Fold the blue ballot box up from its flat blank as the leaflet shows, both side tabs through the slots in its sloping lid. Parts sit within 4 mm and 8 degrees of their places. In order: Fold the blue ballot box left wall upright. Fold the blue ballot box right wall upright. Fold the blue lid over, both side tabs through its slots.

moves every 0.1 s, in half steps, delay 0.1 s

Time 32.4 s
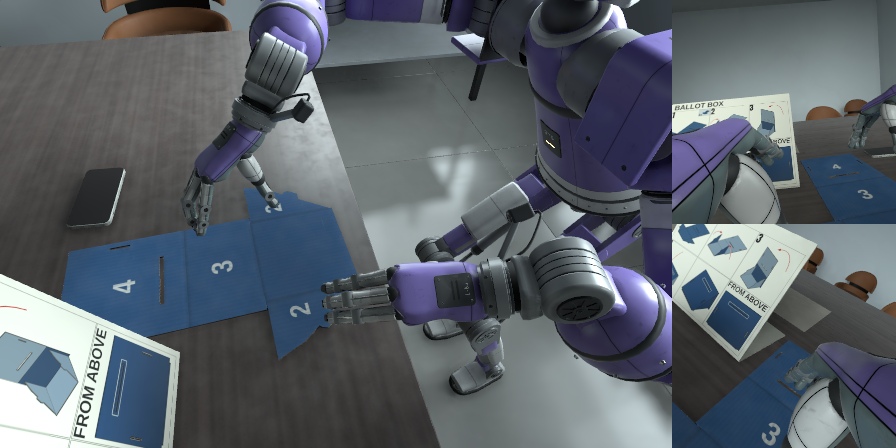C547 R462626363510598480413499451096t515488623i521606624m504606625r487607622e495579459 L511620327440571538580547538096t515512623i521394624m504394625r487393622e620639314

R447550497490494497500e501526493 L505560572515502527500
R451548498491494498500e501530488 L518558575516502525500
R454544497491494498500e503532487 L529556573514502524500
R458540498491496498500 L533552569513502523500
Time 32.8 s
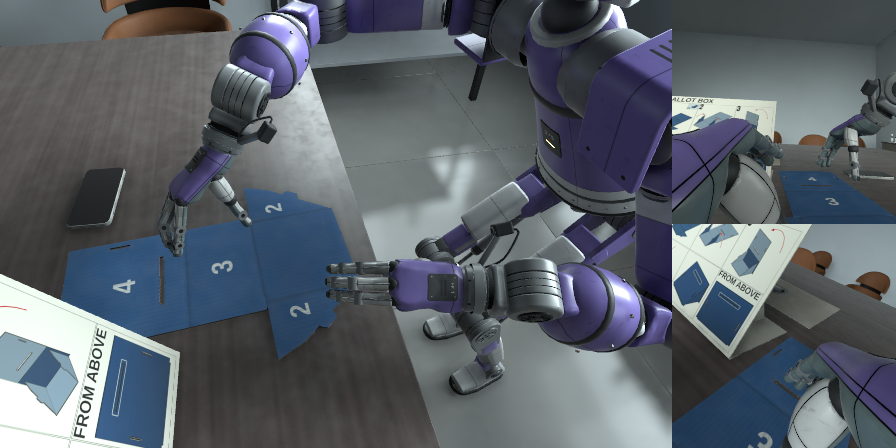C547 R452637362513596475416498446096t515488623i521606624m504606625r487607622e495586458 L513632342429554545570557543096t515512623i521394624m504394625r487393622e631648336

R466534499493496499500 L533542559512502517500
R474524498496496499500 L530530546509502512500
R486514499 L519518530505502506500
R494506501 L507508513
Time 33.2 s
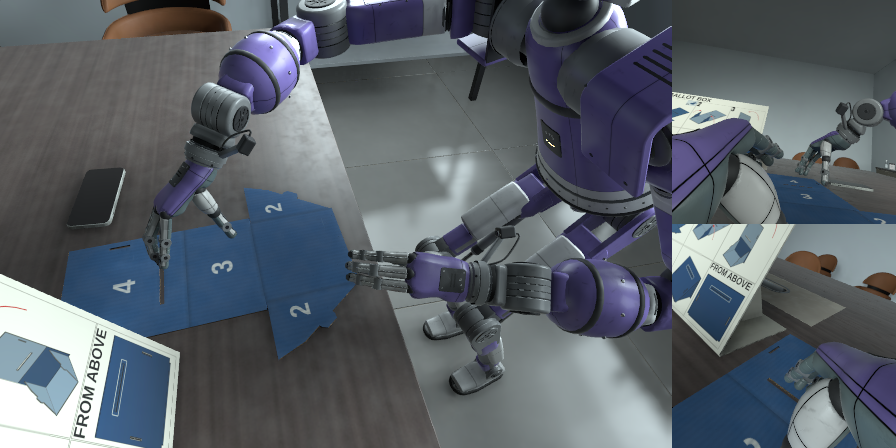C547 R445643362516595471417496444096t515488623i521606624m504606625r487607622e496591455 L519640354424542549564561546096t515512623i521394624m504394625r487393622e644644341

hold
L500500500
hold
hold
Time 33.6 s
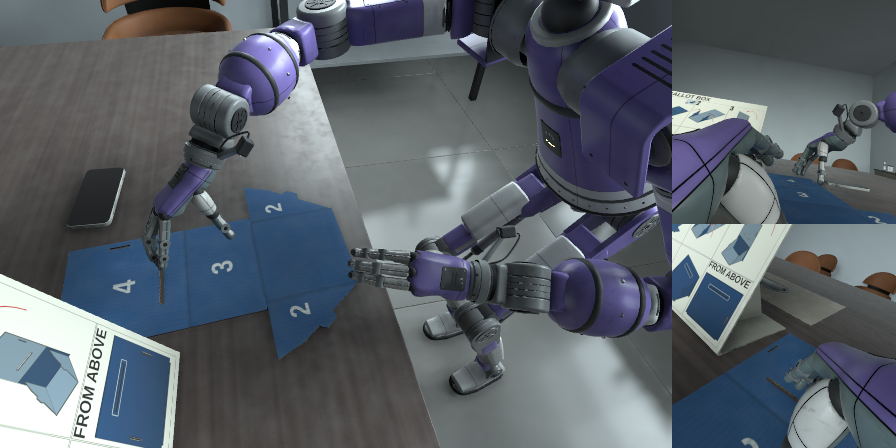C547 R445643362515595471417496444096t515488623i521606624m504606625r487607622e496592454 L520640355424542550564561546096t515512623i521394624m504394625r487393622e645643340

R495512496 L497514498
R491526495 L492530497
R492534494 L490542497
R494532498 L490544497499500502500
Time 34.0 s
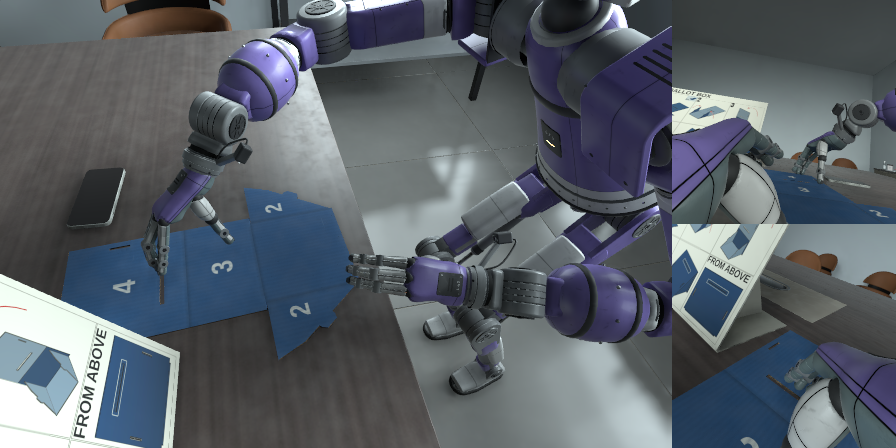C547 R443647362515595471417496444096t515488623i521606624m504606625r487607622e496593453 L519644354424542550564561546096t515512623i521394624m504394625r487393622e645642337

R498528499 L491542495
R500524500 L492534497
R504516501 L496520499
R514514505
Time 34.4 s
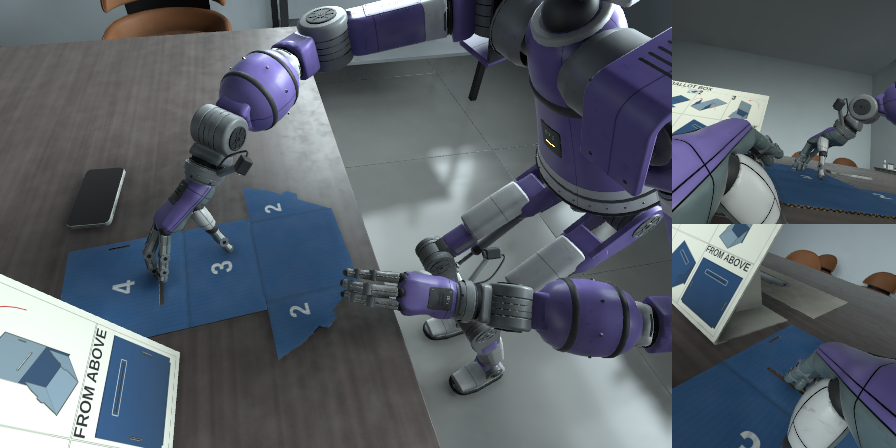C547 R443651361514595471417495444096t515488623i521606624m504606625r489608621e497596451 L517652354423541549563562546096t515512623i521394624m504394625r487393622e641640330

R528512509 L498502499
R546512513r499496501e499494537
R556510519
R561510519r498494502
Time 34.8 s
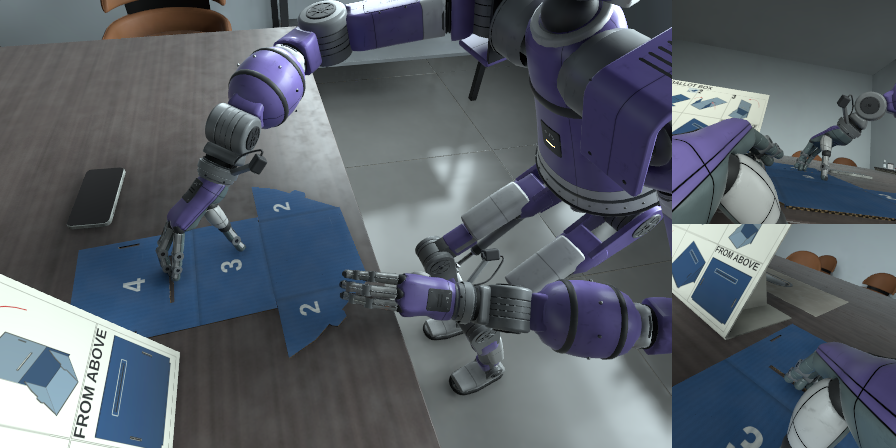C547 R449651363514595471417495444096t516488623i521606624m504606625r488610620e497596456 L517653354424542549563562546096t515512623i521394624m504394625r487393622e641640329

R559510518
R553510516r499493502
R537512511r499493503
R522512507t499499500r499492503
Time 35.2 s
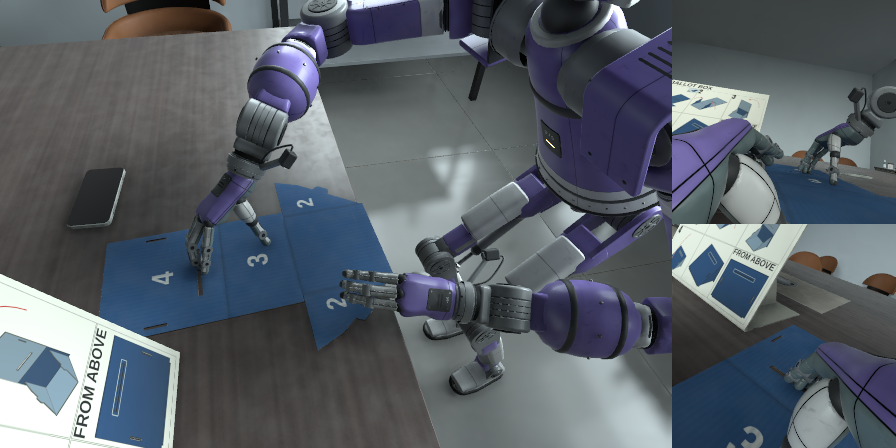C547 R460651366514595471417495444096t516488623i521606624m504606625r487610620e497596464 L517652354424542549564562546096t515512623i521394624m504394625r487393622e641640329

R512512504
Rr500491502
R506512502r500490503
Rt499499500
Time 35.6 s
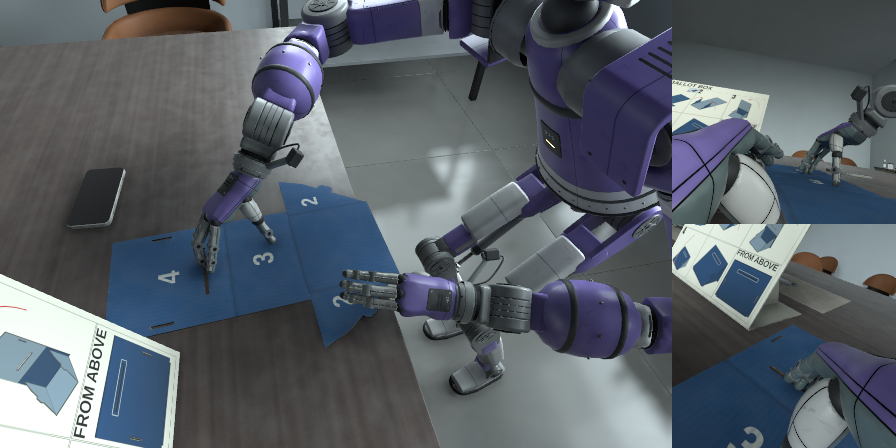C547 R461651366514595471418494444096t515487623i521606624m504606625r487609621e498596466 L517652354424542549564562546096t515512623i521394624m504394625r487393622e641640329

Rr499490503
L498498499
R503512502500500497500r499490502 L498486499
R502512501r500489502 L498472499
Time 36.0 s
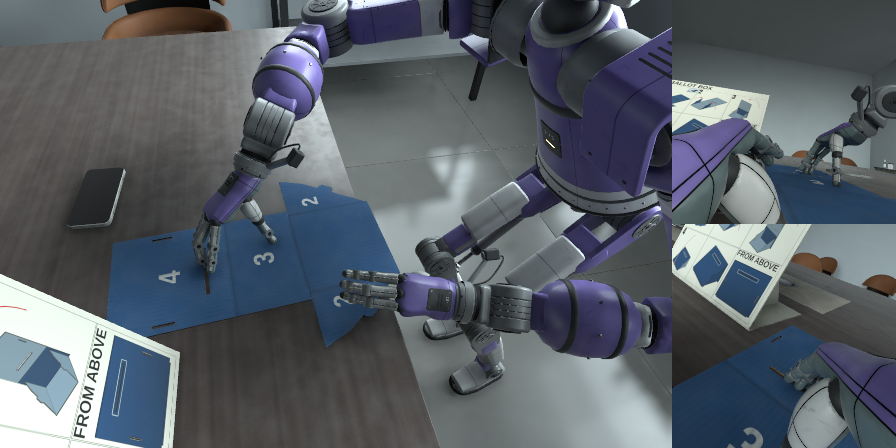C547 R461651366513595470417494444096t515487623i521606624m504606625r487609621e498596466 L517652354424542549564562546096t515512623i521394624m504394625r487393622e641641329

R500514500500502497500 L497456500
R496514499t499502501 L491442498501500498500
R487514497 L482428494502500497500
R476514494502500497500 L469420488502500497500
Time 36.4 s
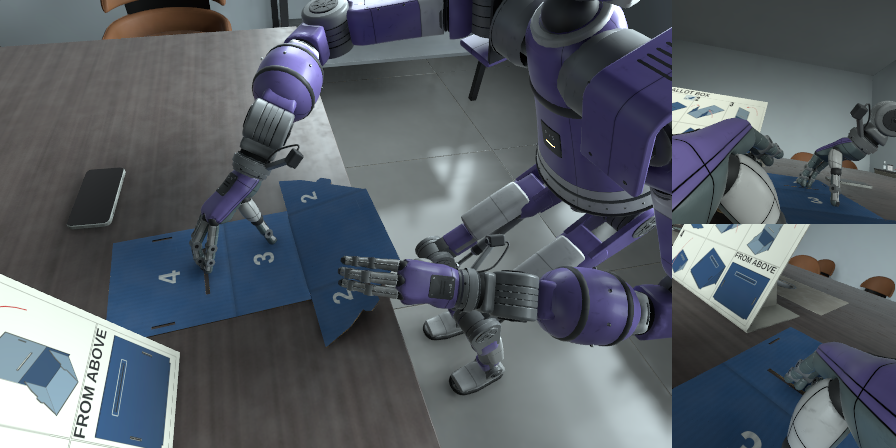C547 R460651366513594469417493445096t516483621i521606624m504606625r488603622e498597466 L516642354424542550564561546096t514513623i521394624m504394625r487393622e641644337

R468516493t498507502r498497501e496494476 L446418481504498495500
R463516492t497509503r497501501 L427422476506498492500t502499501
R463518492t497510504r497502501 L414430474507498491500e358532501
R465516493t497511504r497503500 L407438470507498491500t502498501e359510469
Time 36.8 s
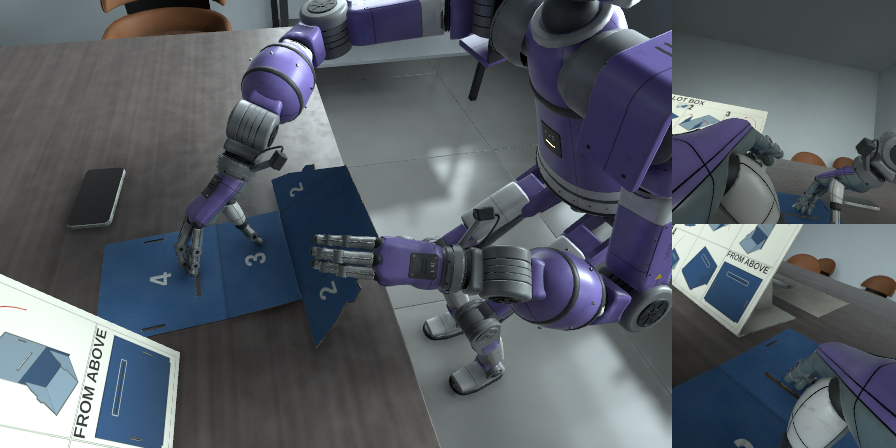C547 R454651364513594470417493444096t517483621i521606624m504606625r489601623e497595461 L504625350426543551566557549096t514513623i521394624m504394625r487393622e624654348

R466516494t497510503r497502500 L401448468507496491500e364494463
R469516494t497509502r497501500 L401456471505496491500e378480458
R478516496t497507502r498500500 L423470478502498494500t502497501e416476458
R487514497t496505501 L449482483502498497500e451480469
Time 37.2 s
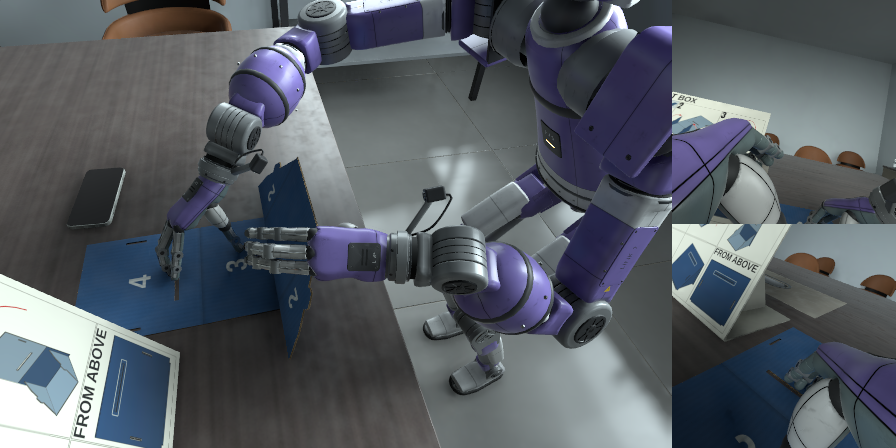C547 R447651362513594470417494444096t516490624i521606624m504606625r486607622e496595456 L484614344428546552569550552096t515513623i521394624m504394625r487393622e595654341

R493516499t496504501 L477496490502498497500e479492488
Rt495504501 L498506496502498497500
Rt495503500r499500500 L530524501505498494500t501498501
L556544503507498491500
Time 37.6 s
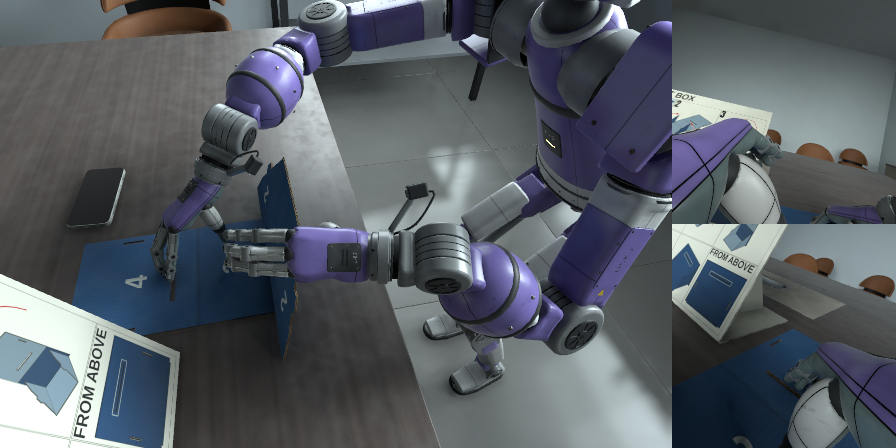C547 R446651362513594469417493445096t516490624i521606624m504606625r487606622e496595454 L481614342429546552570548553096t516512623i521394624m504394625r487393622e589651337

Rt495502500r500501500 L560558498507498488500t499498501
R503516502 L547564491508498486500
Rt494502500 L529572479511498486500t498499500
R503514502t494501500 L512578469510498487500
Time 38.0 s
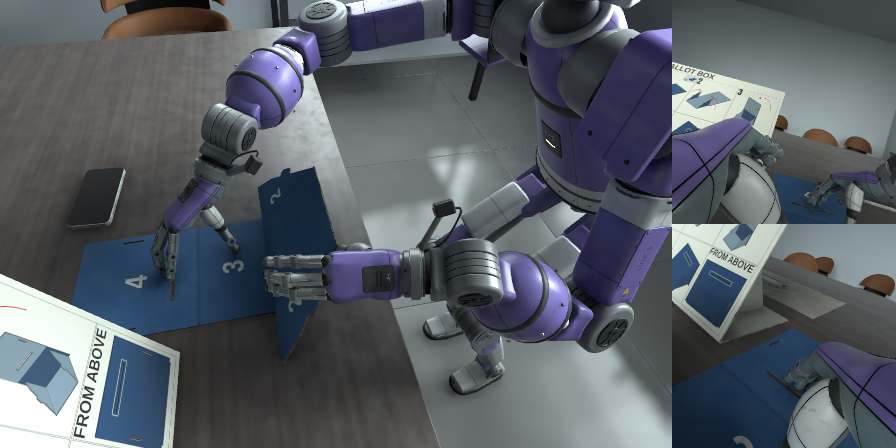C547 R446651362513594470417494445096t516490624i521606624m504606625r487607622e496595454 L492626341432549554573538557096t516511624i521394624m504394625r487393622e603654339

R504508501500500500500 L505578461507498488500t499500500
R506500502498502503500t494500499 L505574458506498489500t500501500
R507476501494508511500t495499499 L502556461503498492500
R508454499491512518500t497498499r501500500 L501540466t500501500
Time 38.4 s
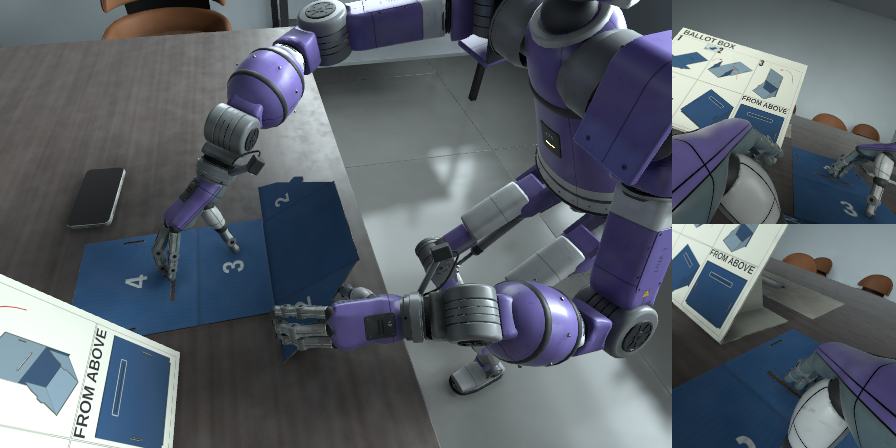C547 R447650362511594469416492446096t512491624i521606624m504606625r487607622e496595455 L494642333435552556575529560096t515511623i521394624m504394625r487393622e611653337

R511462499488512526500t502497500 L495526468501500498500
R520490503488512529500t504498500 L489518471
R533498513487512530500t504499500 L489512479
R542488525487512533500 L493506487
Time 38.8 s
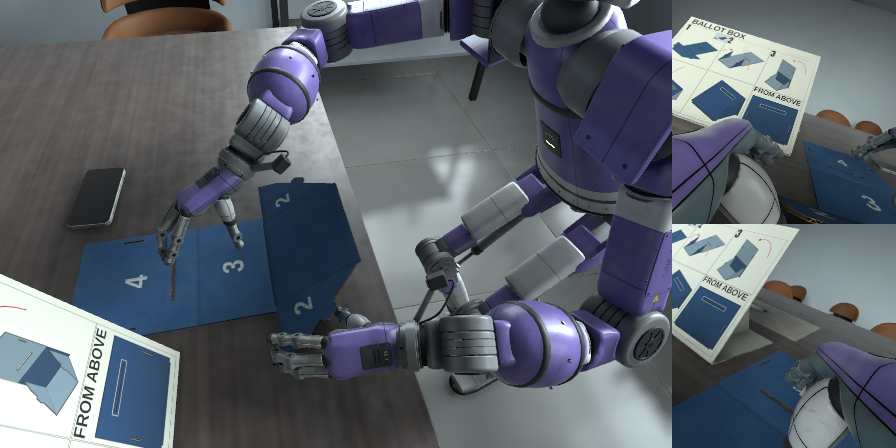C547 R450644362487591460415469457096t514488623i521606624m504606625r488607622e498600465 L492647327436552556575527560096t515512623i521394624m504394625r487393622e611651331

R550474534487512533500e524542554 L496502495
R552466538487512533500e524532554
R546464536490508525500
R538470529494506518500
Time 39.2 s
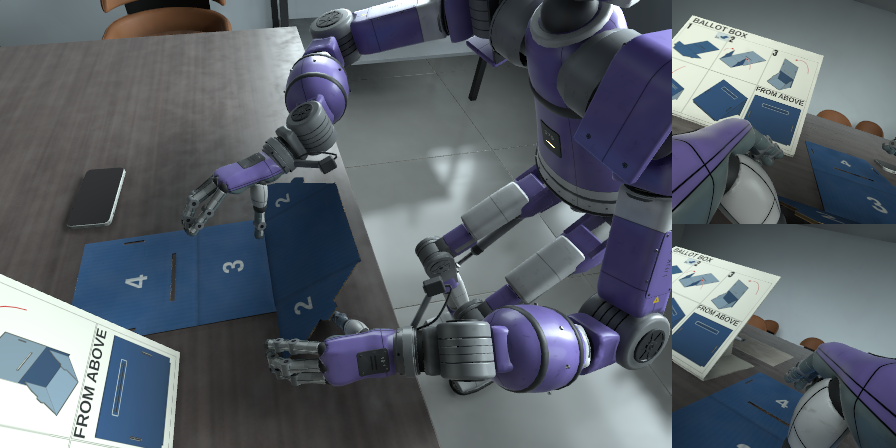C547 R458638369466582454421449467096t515488623i521606624m504606625r488607622e502606473 L492647326436552556575528560096t515512623i521394624m504394625r487393622e611650331

R521482519497504510500
hold
R500502500
hold
hold
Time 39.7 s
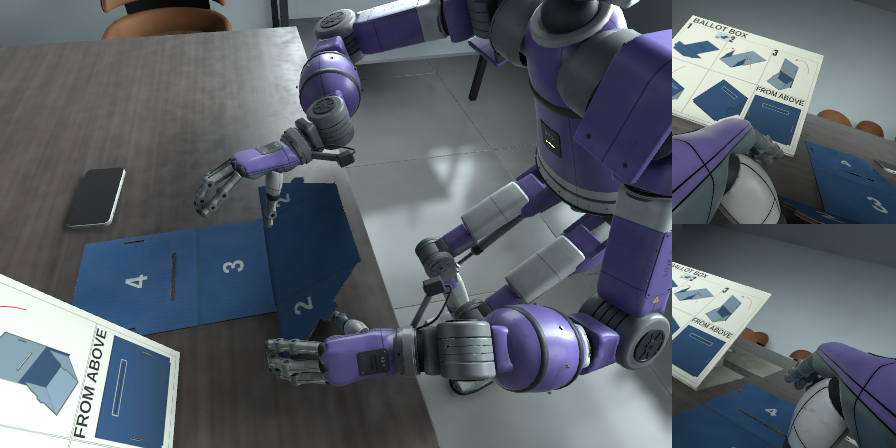C547 R462634372460579454424443469096t515488623i521606624m504606625r488607622e504608478 L492647326436552556575528560096t515512623i521394624m504394625r487393622e611651331

hold
R510514497500504500500 L497500498500502500500
R518528496500508500500 L494502495500504500500
R516530495500508500500 L492502494500506500500
R512526497500506500500 L492502494500508500500
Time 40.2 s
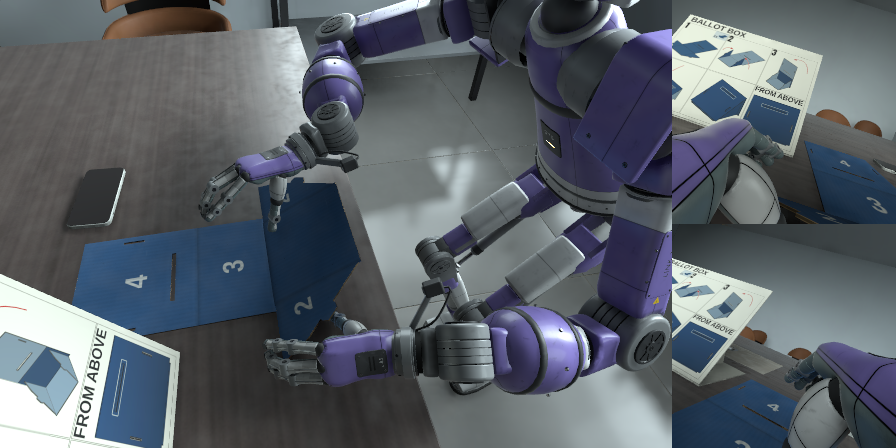C547 R464637371459579455423443471096t515488623i521606624m504606625r488607622e505610476 L491647325436552557576528559096t515512623i521394624m504394625r487393622e610650330

R506522499 L494500495
R503518500 L497500498500502500500
R502516501
R502518501e501502498
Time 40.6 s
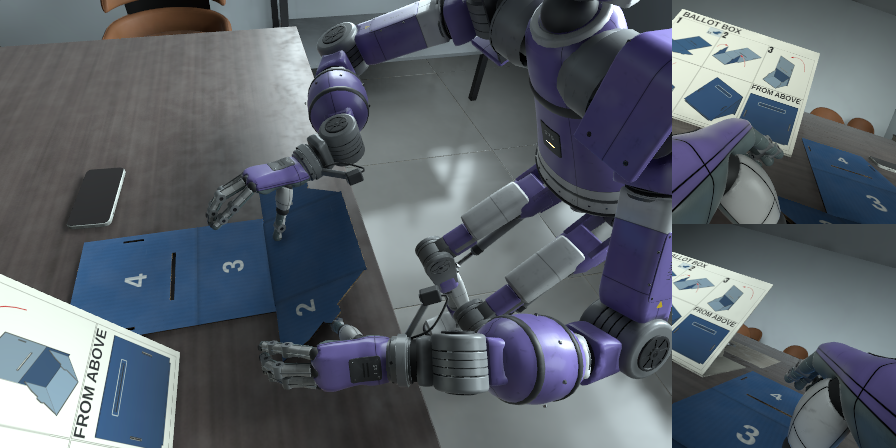C547 R465641371457579456422443474096t515489623i521606624m504606625r488607622e506614475 L490648325438552559578528556096t515512623i521394624m504394625r487393622e609648327

R500522500t500498499 L498500499
R500524500t500497499 L497498500t502500500
R500522500t499496499 L495488506496502499500
R498518499 L491478511493502499500t504500500
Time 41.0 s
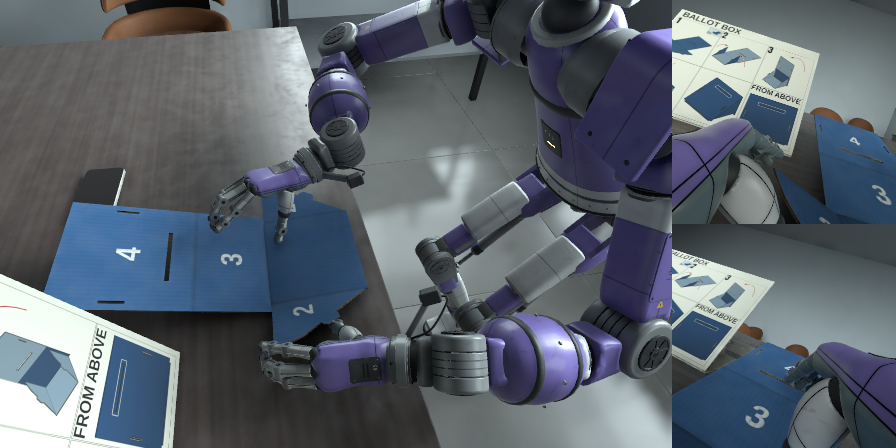C547 R466643371458579456422444473096t516491624i521606624m504606625r488607622e506614475 L490648325438552559578528556096t513512623i521394624m504394625r487393622e609648326

Rt499494498 L489470514490500500500
Rt499493497 L486466522486500499500t504500500
L480460535480502500500t504499501
Rt499492497 L476458547477504500500t505499501
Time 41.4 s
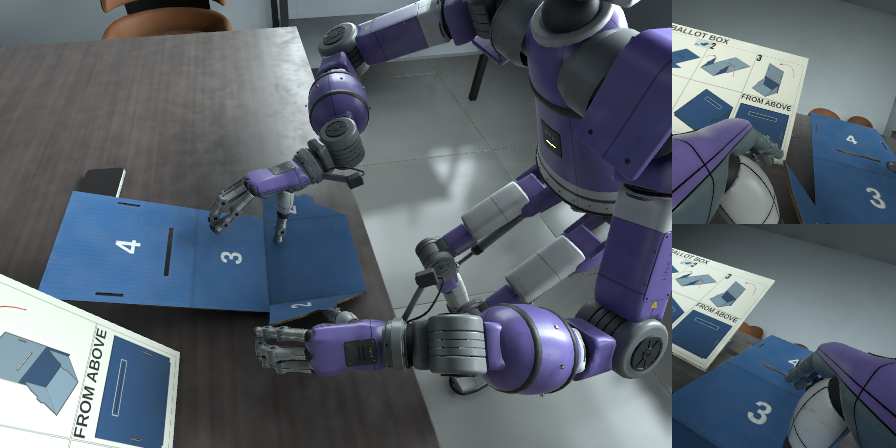C547 R466643371458580456422444473096t516491624i521606624m504606625r488607622e506614475 L488642328439556556578532553096t513513622i521394624m504394625r487393622e606649327

Rt501491497 L475468554476504502500t506497501
L475480559473504502500t507496501
R500516500t501492497 L475492562472504501500t507497501
Rt500492497 L475504564472504501500
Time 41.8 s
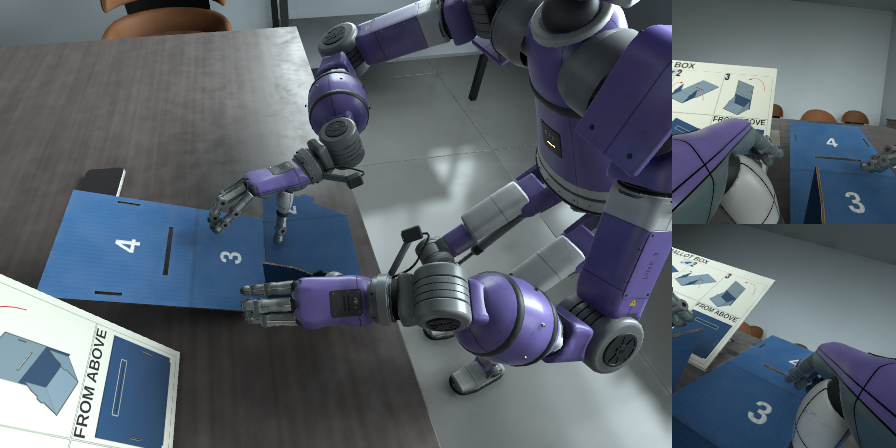C547 R466644371458580456422444473096t516491623i521606624m504606625r488607622e506614475 L483635338440565546579542544096t515513623i521394624m504394625r487393622e598650329

Rt499492497 L480514558476506502500t504498501
Rt500491497 L485522549477506500500
Rt498491497 L489530537480506500500t501498500
Rt501491496 L491534531486506499500
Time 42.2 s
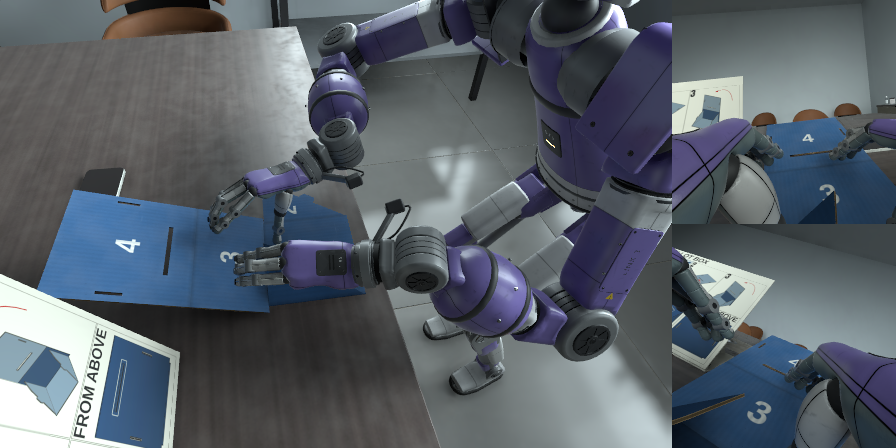C547 R465644371458579456422444473096t516492623i521606624m504606625r488607622e506614475 L479638350441573535581550531096t518510623i521394624m504394625r487393622e593651335

Rt499490496 L494526521491504498500
Rt501489496 L495514509t500499500
Rt498489496
Rt501488496 Lt499499500
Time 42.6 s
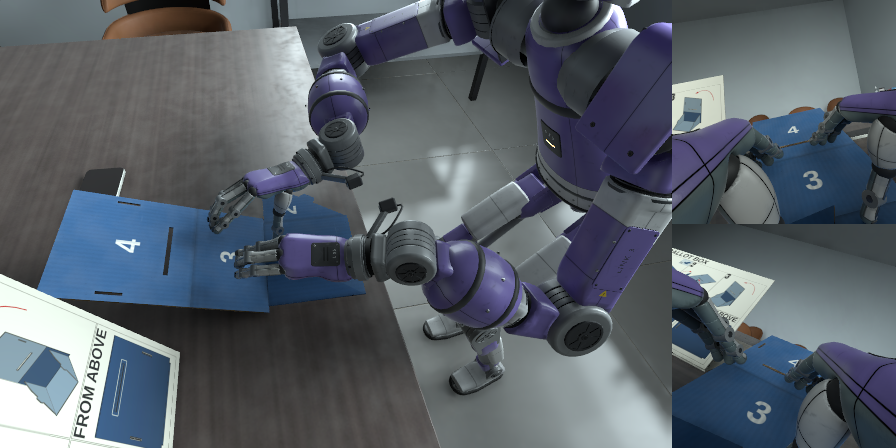C547 R465644371458579456422444473096t517491623i521606624m504606625r488607622e506614475 L478643354443576532582551525096t518509623i521394624m504394625r487393622e593652336

Rt501488495 Lt498499500
Rt501487495 Lt497499500
Rt499487495 Lt497499500
Rt500486495 L498502499499500502500t497499500
Rt498486494 Lt497499500
Rt501485494
Rt500485494 Lt497500500
Rt501485494
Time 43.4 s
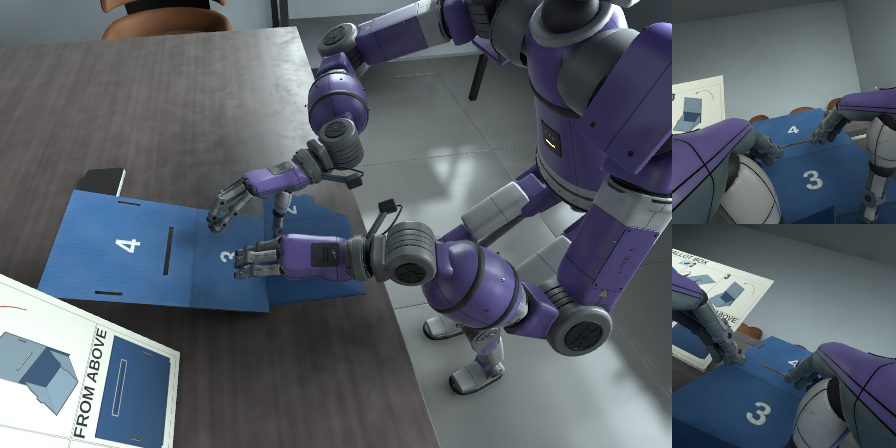C547 R465644371458579456422443474096t517490623i521606624m504606625r488607622e506614475 L478643354443576531582552525096t517507623i521394624m504394625r487393622e593652336

Rt502485493 Lt497500500
Rt501484493
Rt499484493
Rt499486494 Lt497500500
Rt498486493
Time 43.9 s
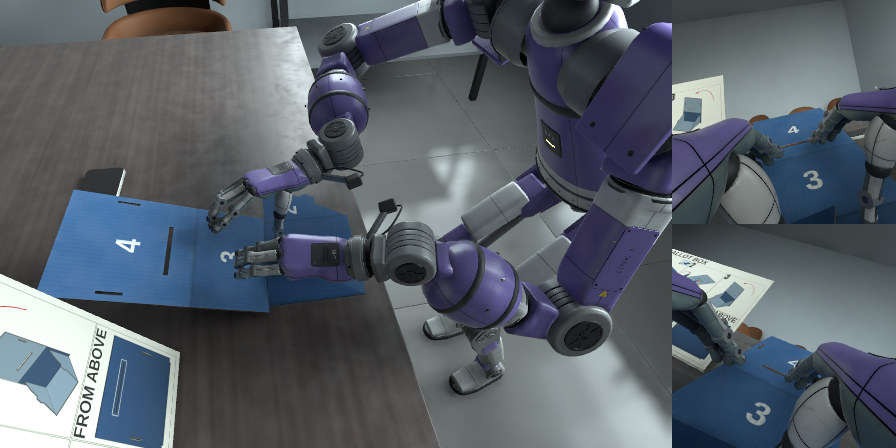C547 R465643371458579456422443474096t519487623i521606624m504606625r488607622e506614475 L478643354443576531582552525096t516506624i521394624m504394625r487393622e593652336

hold
Rt498486493
hold
Rt498487494
hold
Rt497488494
Rt497488495
Rt497490495
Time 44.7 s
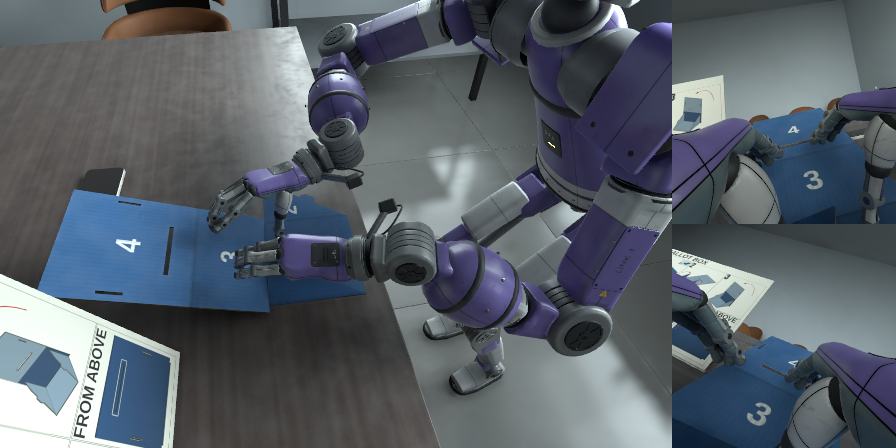C547 R465643371458579456422444474096t518487622i521606624m504606625r488607622e506614475 L478643354443576531582552525096t516506624i521394624m504394625r487393622e593652336

Rt497492496
Rt498492496
Rt497493497
Rt498495497
Rt497495497
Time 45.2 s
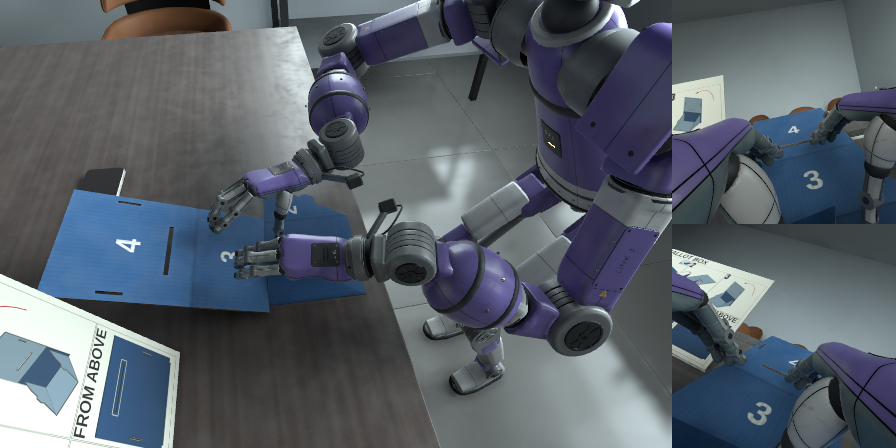C547 R465643371458579456422444474096t518488623i521606624m504606625r488607622e506614475 L478643354443576531582552525096t516506624i521394624m504394625r487393622e593652336

hold
Rt497495497
Rt497495497
hold
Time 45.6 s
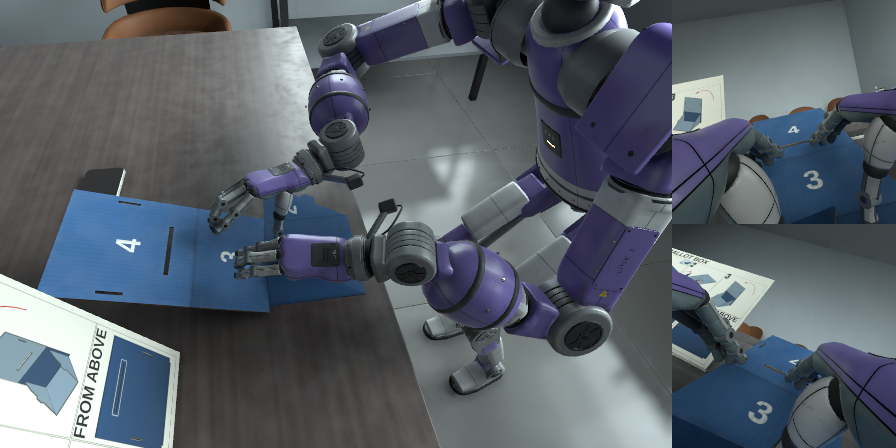C547 R466644371458579456422444474096t518489622i521606624m504606625r488607622e506614475 L478643354443576531582552525096t516506624i521394624m504394625r487393622e593652336

Rt496494498
hold
L498496496
Rt496494497 L496484489497504500500t498501499
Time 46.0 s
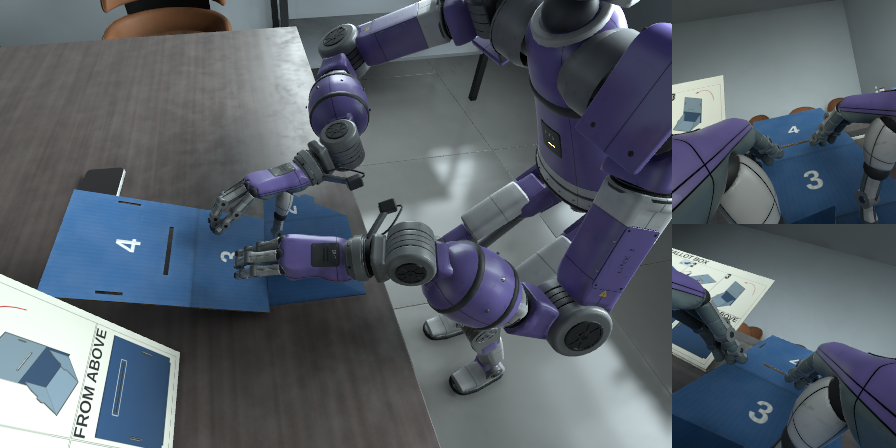C547 R466644371458579456422444474096t517490623i521606624m504606625r488607622e506615475 L478643354443576531582552525096t515506624i521394624m504394625r487393622e593652336

L495472484494506501500
Rt495494497 L493468479491508498500t500502499
L495468474490508497500
L501472460488506496500t501501500
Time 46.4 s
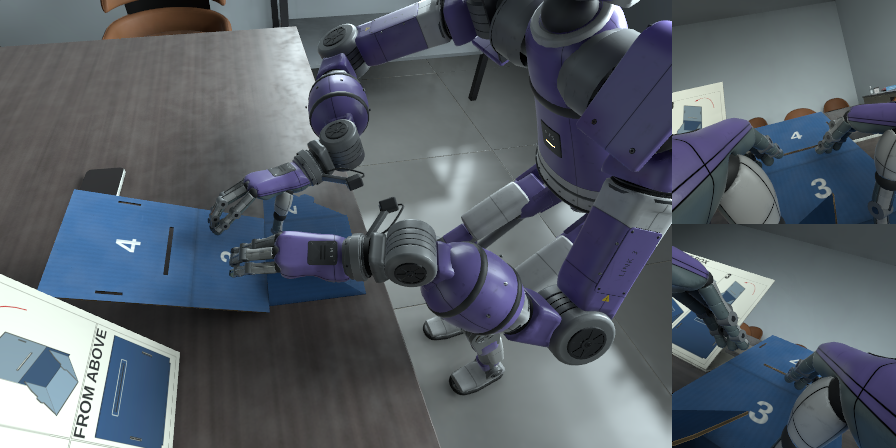C547 R466644371458579456422444474096t517489622i521606624m504606625r488607622e506615474 L477638351444577531583552520096t514507623i521394624m504394625r487393622e590649331

Rt495494497 L505472458486502495500
Rt494494497 L504464472488502496500t501503501
L500456497492502497500t500504500
L496454518498500496500
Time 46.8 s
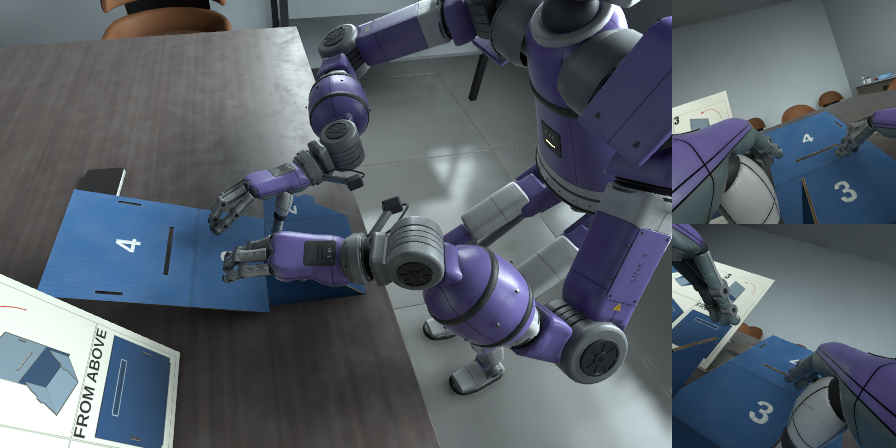C547 R466644371458579456422444474096t517489622i521606624m504606625r488607622e506615474 L478631343448581525585551513096t515509623i521394624m504394625r487393622e587643322

L490464533
Rt494494497 L479490540t500501500
L470510532498500499500
Rt493494497 L469520514493500499500
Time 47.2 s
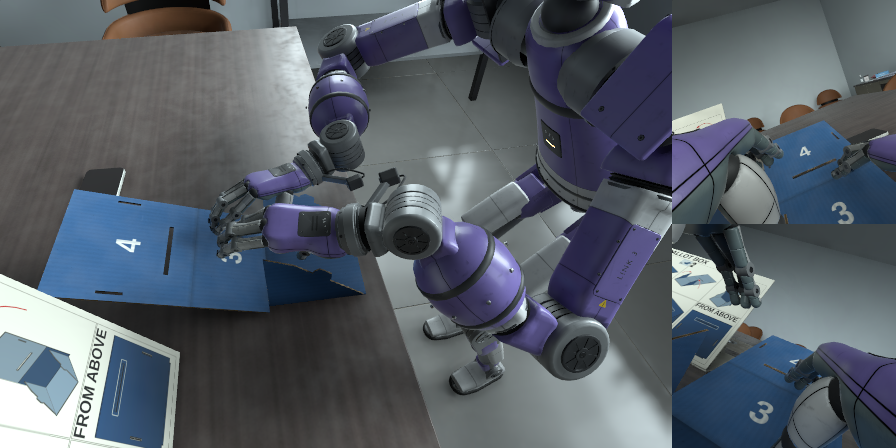C547 R466644371458579456422444474096t517490622i521606624m504606625r488607622e506615474 L476625349449583524586549512096t515512623i521394624m504394625r487393622e580642324

L474520498490500500500
L484514488491500498500
L492508484494500498500
Rt493494497 L498504480
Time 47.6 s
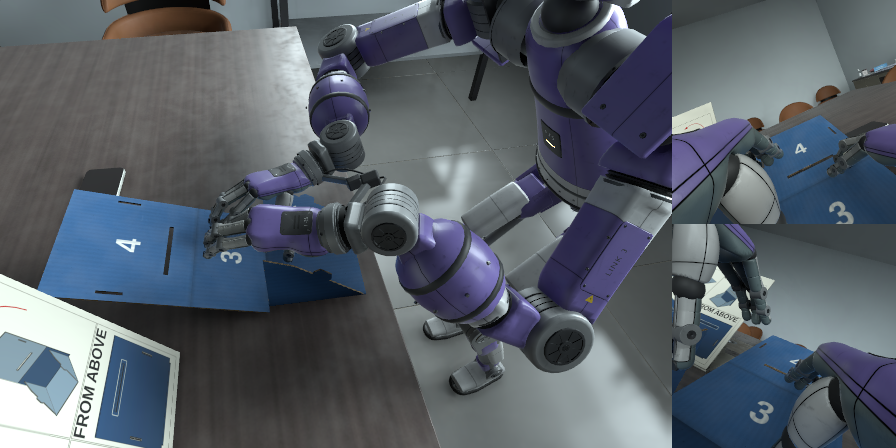C547 R466644371458579456422444474096t516490622i521606624m504606625r488607622e506615474 L471628350450584520587549510096t515512623i521394624m504394625r487393622e576641325

L501502483
Rt492494497 L501500488
L502500494
hold
